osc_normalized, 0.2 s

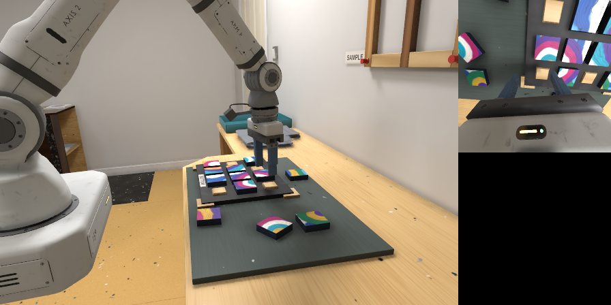R 560 140 895, 1 0 -100, -11 99 0, 66. Base. Camera 311 -566 1156, 21 94 -28, 97 -23 -6

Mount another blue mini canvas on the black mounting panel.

[-0.078, -0.310, -0.009, 0.007, -0.008, 0.170, -0.20, 0.000, 0.000, 0.000]
